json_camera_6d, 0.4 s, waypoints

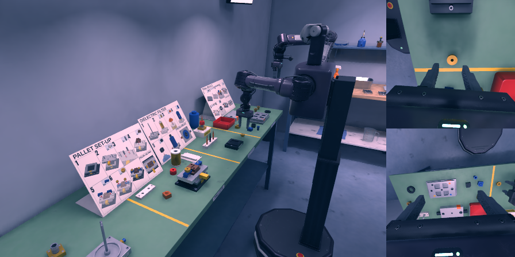R 618 -376 1844, 2 92 39, -52 34 -78, 110. L 359 -18 1764, 1 92 39, -80 -23 55, 48. Base. Camera 766, -2 -92 -39
{"right": {"position": [0.618, -0.376, 1.844], "rotation": [0.853, 0.190, -0.486, -0.522, 0.341, -0.782], "gripper": 0.110}, "left": {"position": [0.359, -0.018, 1.764], "rotation": [-0.594, 0.320, -0.738, -0.805, -0.227, 0.549], "gripper": 0.048}, "base": [0.000, 0.000, 0.000]}

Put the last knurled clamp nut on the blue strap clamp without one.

{"right": {"position": [0.617, -0.376, 1.842], "rotation": [0.853, 0.189, -0.487, -0.522, 0.341, -0.782], "gripper": 0.110}, "left": {"position": [0.362, 0.008, 1.781], "rotation": [-0.564, 0.333, -0.756, -0.826, -0.219, 0.519], "gripper": 0.048}, "base": [0.000, 0.000, 0.000]}
